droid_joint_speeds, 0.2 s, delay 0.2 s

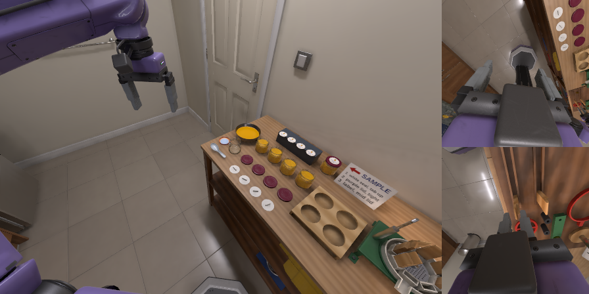R joints 158 62 -116 90 75 -64 -172, -129 -683 123, 0 0 -100, 65 -76 0, 22. L joints 151 34 49 82 -1 -123 76, 494 228 482, 0 0 -100, 0 -100 0, 94. Torso joints 810. Base. Camera 131 9 708, 70 8 -71, 11 -99 0

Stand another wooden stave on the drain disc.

[0.30, 0.03, -0.13, -0.04, -0.16, 0.11, -0.03, 0.77, -0.01, 0.00, 0.00, -0.02, 0.00, -0.01, -0.01, 0.00, -0.002, 0.000, 0.000, 0.00]
